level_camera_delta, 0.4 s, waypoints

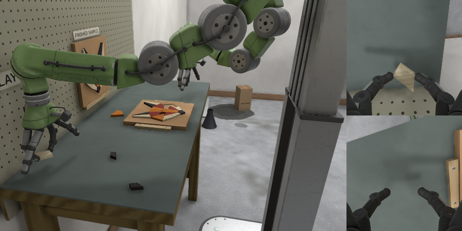R 71 384 1268, 0 100 0, -44 0 -90, 126, tips 18 -103 129, 18 104 128, -18 31 147, -18 -33 147. L -344 388 636, 0 100 0, -30 0 -95, 126, tips 18 99 132, 18 -103 128, -18 -26 147, -18 26 147. Base. Camera 449, 0 39 92, 100 0 0

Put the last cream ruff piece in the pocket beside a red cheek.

R499501500500500500500i500500500m500501500r500500500 L506499507500503499500t500500500i500500500m500507498r500493498 B500500500
